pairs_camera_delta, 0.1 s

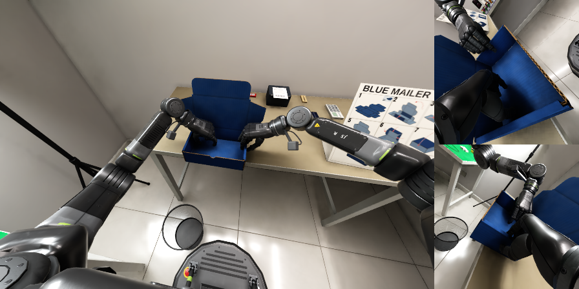R 113 14 591, -24 59 77, -95 -31 -5, 3, tips 15 32 124, 16 55 126, 6 44 73, -10 40 66, -21 40 59. L -48 -4 657, 4 53 85, -99 -10 11, 32, tips 14 -15 124, 15 -81 125, 6 -43 73, -10 -40 65, -22 -40 58. Base. Head 10 43. Camera 1311, -2 -65 -76

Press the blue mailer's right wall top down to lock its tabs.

R: position x=+0 y=+8 z=+9 rotation rx=-0.4 ry=+0.2 rz=-0.2 grip=-3 thumb thumb_x=+1 thumb_y=+10 thumb_z=-2 index index_x=+2 index_y=-8 index_z=-3 middle middle_x=+1 middle_y=+0 middle_z=-1 ring ring_x=+0 ring_y=+0 ring_z=-2 little little_x=+0 little_y=+0 little_z=-1 | L: position x=-2 y=+9 z=+9 rotation rx=-0.6 ry=-0.3 rz=+0.4 grip=+5 thumb thumb_x=+1 thumb_y=+4 thumb_z=+0 index index_x=+1 index_y=-2 index_z=+0 middle middle_x=+0 middle_y=+0 middle_z=+0 ring ring_x=+0 ring_y=+0 ring_z=+0 little little_x=+0 little_y=+0 little_z=-1 | base forward=+0 left=+0 turn_left=+0.0 | head pan=+0.1 tilt=+0.0
